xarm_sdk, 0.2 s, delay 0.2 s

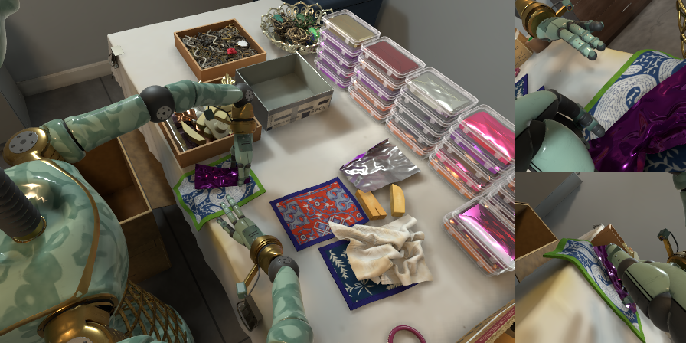R 378 -22 756, 7 38 -92, 0 93 38, 23, tips 47 87 62, 22 118 85, 3 128 86. L 449 131 763, -15 3 -99, 19 98 0, 32, tips 13 -8 104, 13 -68 105, 5 -37 62. Camera 192 -335 1476, 34 50 -79, 87 -50 6
right.set_servo_cartesian([377.6, -21.7, 756.0, 157.8, 3.9, 178.6])
right.set_gripper_position(246)
right.move_thumb(46.7, 87.1, 62.3)
right.move_index(22.0, 117.5, 85.2)
right.move_middle(3.4, 128.5, 86.0)
left.set_servo_cartesian([448.7, 131.0, 763.1, -179.8, -9.0, 169.1])
left.set_gripper_position(335)
left.move_thumb(12.7, -8.3, 104.0)
left.move_index(12.8, -68.4, 105.4)
left.move_middle(5.5, -37.0, 61.8)

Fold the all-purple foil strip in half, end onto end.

right.set_servo_cartesian([377.7, -21.5, 755.9, 157.9, 3.9, 178.6])
right.set_gripper_position(249)
right.move_thumb(45.9, 87.5, 62.4)
right.move_index(22.2, 120.2, 81.5)
right.move_middle(3.5, 128.3, 86.1)
left.set_servo_cartesian([448.7, 131.3, 762.1, -179.8, -9.0, 169.1])
left.set_gripper_position(11)
left.move_thumb(13.2, -29.0, 102.0)
left.move_index(13.8, -50.1, 102.6)
left.move_middle(5.5, -37.1, 57.1)
